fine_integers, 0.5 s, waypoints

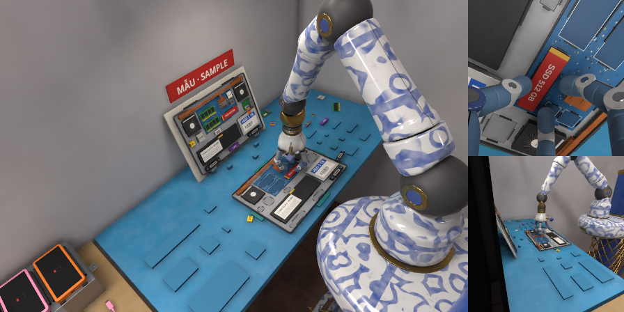R 460 -151 38, 0 0 -100, 100 1 0, 31, tips 0 -24 147, 20 12 147, -20 12 147. Base. Camera 40 474 775, 56 -49 -67, -73 -67 -12
46028,-15105,3773,22136,22279,53,3072,0,-2389,14705,2005,1161,14661,-1985,1165,14663,0,0,0

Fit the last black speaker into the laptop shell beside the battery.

37914,-29001,5096,21118,24827,2219,3092,0,-2421,14650,1999,1110,14613,-1978,1113,14621,-2,1,-1
